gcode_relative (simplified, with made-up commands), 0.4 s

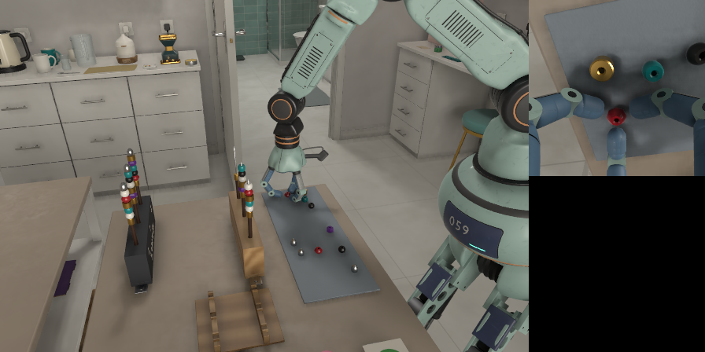R 342 -323 1, 0 0 -100, 84 55 0, 26, tips 0 -21 133, 18 10 133, -18 10 132. Base. Camera 816 456 562, -41 -78 -48, -88 48 -3

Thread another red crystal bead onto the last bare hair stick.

G91 G1 X-0.2 Y0.1 Z-2.3 A0.0 B0.0 C0.0 S16.8
M100 (thumb) 0.0 6.2 -0.4
M100 (index) -4.2 -2.1 -0.5
M100 (middle) 4.0 -2.1 0.1
